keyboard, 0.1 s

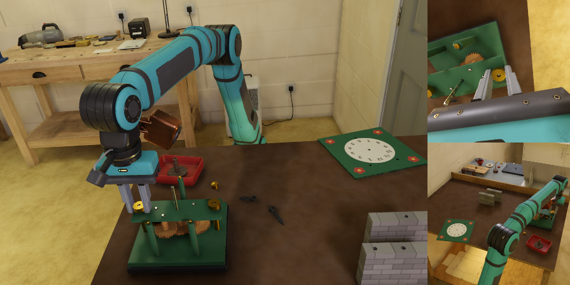R -201 451 531, 0 100 -1, -99 0 10, 25. Base. Camera 1453, -5 51 86, 99 10 0

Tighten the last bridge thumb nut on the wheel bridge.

> q11 z15
